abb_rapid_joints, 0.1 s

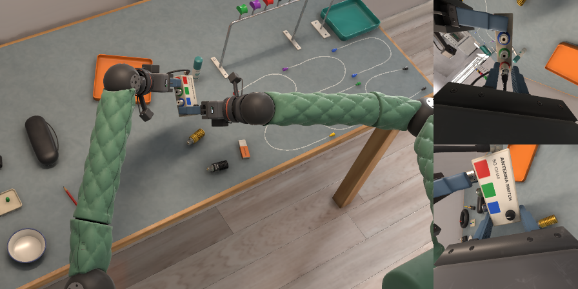R joints 72 44 -74 112 -137 51 87, 859 -60 949, 70 45 -56, 7 -81 -58, 55. L joints 65 23 -47 82 94 -73 -1, 923 -36 1013, 7 -81 -58, 75 43 -50, 26. Torso joints 588. Camera 75 701 2396, 37 -43 -82, -58 -80 16
T_ROB_R: MoveAbsJ [71.5,43.8,-74.2,112.3,-136.8,51.4,87.4], vmax, fine, tool0;
T_ROB_R: g_MoveTo 54.5;
T_ROB_L: MoveAbsJ [64.8,22.7,-47.2,82.3,93.6,-72.6,-0.8], vmax, fine, tool0;
T_ROB_L: g_MoveTo 26.1;
Set_torso [587.7];

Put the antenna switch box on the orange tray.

T_ROB_R: MoveAbsJ [71.5,43.9,-74.2,112.4,-137.2,51.3,87.5], vmax, fine, tool0;
T_ROB_R: g_MoveTo 44.8;
T_ROB_L: MoveAbsJ [64.7,22.6,-47.2,82.1,93.8,-72.6,1.5], vmax, fine, tool0;
T_ROB_L: g_MoveTo 26.0;
